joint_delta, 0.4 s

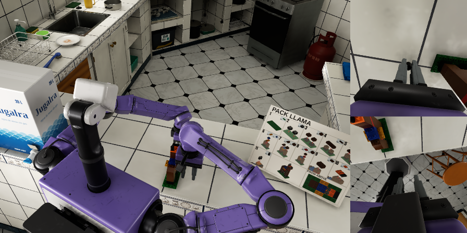R joints 122 58 85 133 -24 -116 98, 331 -160 211, 0 0 -100, 29 -96 0, 29. L joints 107 4 56 67 96 82 -47, 572 9 45, 1 0 -100, -97 -26 -1, 14. Torso joints 783. Base. Camera -303 -459 1084, 66 38 -65, 51 -86 2

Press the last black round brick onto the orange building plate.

L625524546580521594512486 B500500500
